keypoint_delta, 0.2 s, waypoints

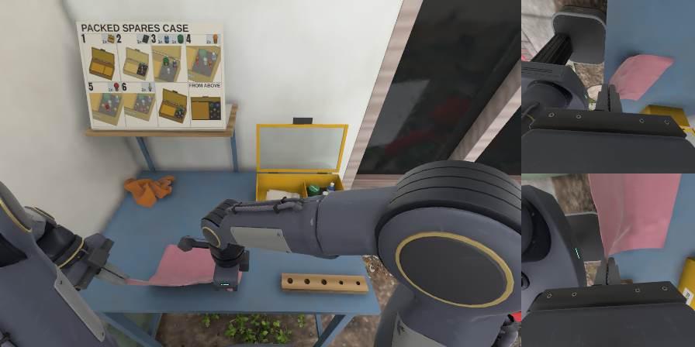R -74 554 229, -5 100 -5, 0 5 100, 2. L -339 551 230, 48 88 -5, 1 5 100, 2. Base. Head 0 41. Camera 696, 0 66 75, 100 0 0

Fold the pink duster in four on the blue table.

R500501504500499503500499494 L500501503500499495500500504 B500500500
